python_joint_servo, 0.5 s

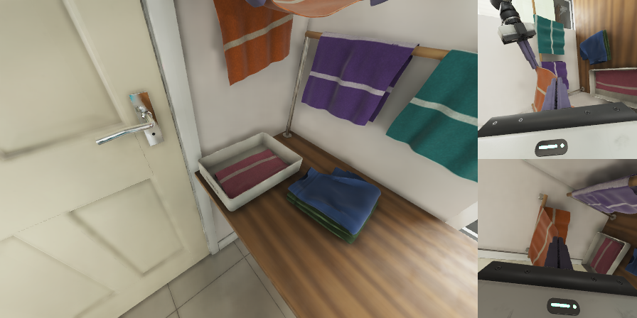R joints 136 70 -95 110 -78 51 -85, 529 -220 472, 79 51 -33, -17 -34 -92, 2. L joints 132 39 -92 95 -47 51 -88, 462 -22 473, 32 -80 -50, -32 40 -86, 3. Torso joints 271. Base. Head 0 42. Camera 154 0 467, 74 0 -67, 0 -100 0
right.servo_j([2.372, 1.229, -1.661, 1.921, -1.353, 0.886, -1.490])
right.gripper.move(0.002)
left.servo_j([2.311, 0.689, -1.600, 1.667, -0.824, 0.891, -1.538])
left.gripper.move(0.003)
torso.move(0.271)
base.move(0.000, 0.000, 0.000)
head.move(0.000, 0.734)

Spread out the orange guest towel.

right.servo_j([2.564, 1.122, -1.626, 1.774, -1.209, 1.234, -1.418])
right.gripper.move(0.000)
left.servo_j([2.292, 0.677, -1.530, 1.556, -0.594, 0.965, -1.453])
left.gripper.move(0.000)
head.move(-0.002, 0.733)
